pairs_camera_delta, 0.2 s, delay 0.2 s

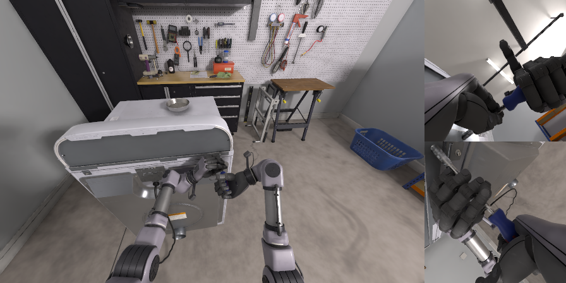R -6 164 535, -94 2 -33, -23 69 69, 17, tips 20 7 124, 21 40 65, 5 38 67, -11 35 63, -27 37 56. L 51 112 620, 98 -10 16, -3 77 64, 0, tips 14 -44 124, 21 -50 126, 5 -44 123, -11 -50 122, -30 -54 109. Base. Head 0 40. Camera 1385, 0 -77 -64

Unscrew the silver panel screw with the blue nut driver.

R: position x=+10 y=-37 z=-7 rotation rx=-7.4 ry=-10.7 rz=+27.7 grip=+3 thumb thumb_x=+0 thumb_y=+0 thumb_z=+0 index index_x=+0 index_y=+3 index_z=-3 middle middle_x=+0 middle_y=+3 middle_z=-5 ring ring_x=+0 ring_y=+3 ring_z=-6 little little_x=+0 little_y=-2 little_z=-5 | L: position x=-8 y=-4 z=+0 rotation rx=+0.0 ry=-0.2 rz=+0.0 grip=+1 thumb thumb_x=+7 thumb_y=-41 thumb_z=-26 index index_x=-2 index_y=+26 index_z=-14 middle middle_x=+0 middle_y=+7 middle_z=-4 ring ring_x=+0 ring_y=+6 ring_z=-3 little little_x=-1 little_y=+0 little_z=+0 | base forward=+0 left=+0 turn_left=+0.0
